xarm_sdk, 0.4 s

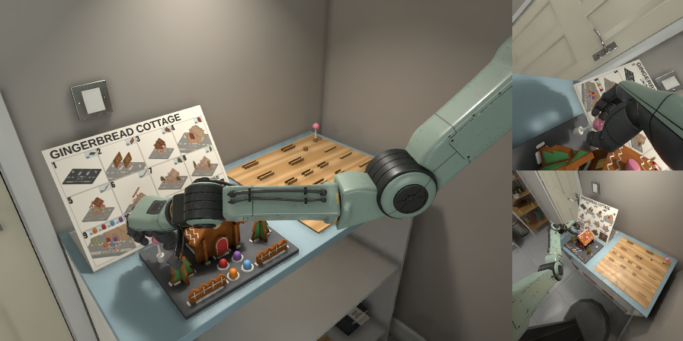R 447 659 77, 44 -7 -90, 65 71 26, 33, tips 19 30 149, 31 82 150, 8 82 150, -13 48 79. Camera -253 689 631, 80 -32 -50, -39 -92 -4
arm.set_servo_cartesian([446.8, 659.3, 76.7, 163.9, 21.2, 131.7])
arm.set_gripper_position(243)
arm.move_thumb(19.0, 29.9, 148.5)
arm.move_index(30.7, 81.6, 150.0)
arm.move_middle(8.1, 82.2, 149.6)
arm.move_ring(-13.3, 48.2, 79.2)

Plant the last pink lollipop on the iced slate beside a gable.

arm.set_servo_cartesian([450.2, 653.8, 131.4, 163.8, 21.2, 131.7])
arm.set_gripper_position(244)
arm.move_thumb(19.2, 29.6, 148.6)
arm.move_index(30.6, 81.7, 150.0)
arm.move_middle(8.1, 82.6, 149.6)
arm.move_ring(-13.3, 48.2, 78.5)
